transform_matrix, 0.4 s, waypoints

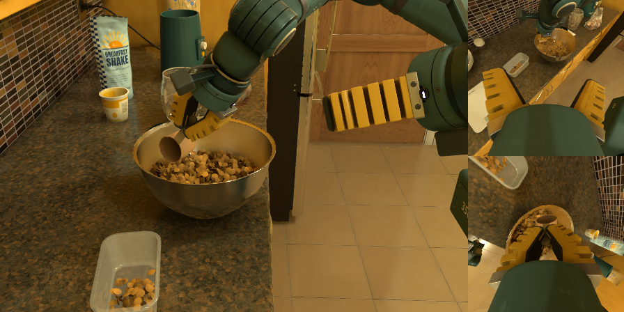R 659 -59 223, 54 -20 -82, 70 -43 57, 1. L 446 138 340, 60 -65 -46, -77 -63 -10, 87. Camera 563 569 520, 4 -87 -49, -100 -4 -1
right matrix: 0.468 0.700 0.539 0.659 0.879 -0.433 -0.201 -0.059 0.093 0.568 -0.818 0.223; gripper: 0.001
left matrix: 0.226 -0.770 0.597 0.446 -0.418 -0.630 -0.654 0.138 0.880 -0.102 -0.464 0.340; gripper: 0.087

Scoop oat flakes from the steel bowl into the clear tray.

right matrix: 0.641 0.714 0.280 0.653 0.766 -0.579 -0.277 -0.115 -0.036 0.392 -0.919 0.215; gripper: 0.000
left matrix: 0.226 -0.769 0.597 0.447 -0.419 -0.630 -0.654 0.138 0.879 -0.102 -0.465 0.340
